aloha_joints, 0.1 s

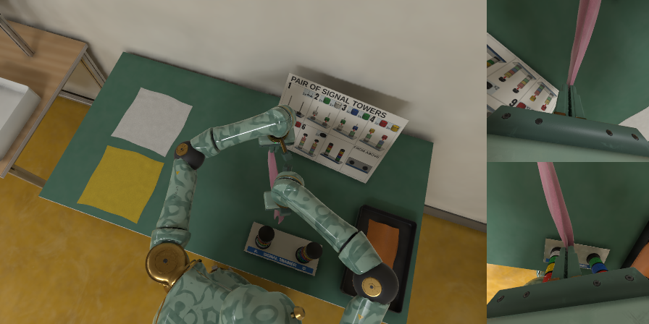R joints 129 -10 -106 80 147 -92 65, 433 116 999, 1 -1 -100, 71 -71 2, 3. L joints 96 38 -66 82 136 -140 -40, 579 257 996, 0 0 -100, -70 71 0, 2. Torso joints 251. Base. Camera 185 63 2005, 27 23 -94, 64 -77 0
[1.669, 0.668, -1.155, 1.427, 2.377, -2.449, -0.698, 0.02, 2.243, -0.172, -1.846, 1.389, 2.570, -1.610, 1.130, 0.02, 0.251, 0.000, 0.000, 0.000]

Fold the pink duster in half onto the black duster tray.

[1.669, 0.665, -1.156, 1.424, 2.375, -2.449, -0.699, 0.02, 2.242, -0.171, -1.846, 1.389, 2.570, -1.609, 1.129, 0.02, 0.251, 0.017, -0.033, -0.080]
